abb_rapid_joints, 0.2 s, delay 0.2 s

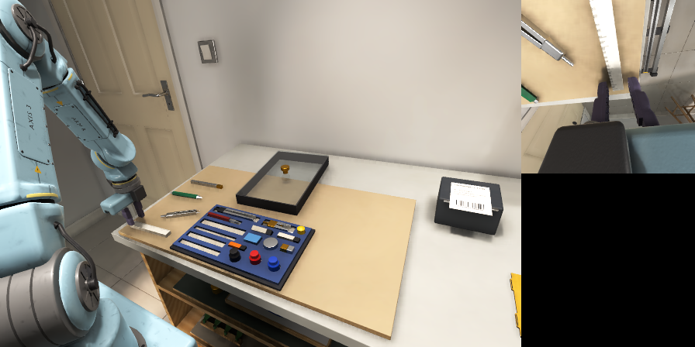R joints -52 35 -12 122 10 28 104, 376 284 52, 0 0 -100, -100 -8 0, 26. Torso joints 502. Base. Camera 16 -402 499, 72 50 -48, 51 -85 -12
MoveAbsJ [-51.6,35.1,-12.3,122.3,10.2,27.8,104.1], vmax, fine, tool0;
g_MoveTo 26.2;
Set_torso [501.8];
Set_base [0.0,0.0,0.0];

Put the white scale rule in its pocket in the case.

MoveAbsJ [-50.1,35.3,-11.6,123.4,10.9,26.2,103.2], vmax, fine, tool0;
Set_base [0.0,-0.1,0.0];
